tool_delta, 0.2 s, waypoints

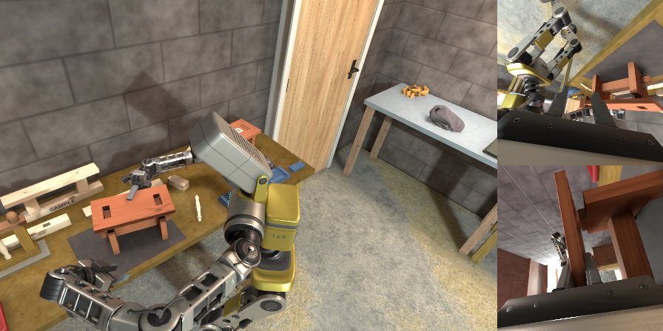R -385 926 864, -10 -1 -100, 0 100 -1, 18. L -316 882 526, 39 69 61, -84 -1 55, 42. Base. Camera 1084, 5 63 77, 100 -8 0

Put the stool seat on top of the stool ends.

R500507500498499499482 L500499500 B500501500
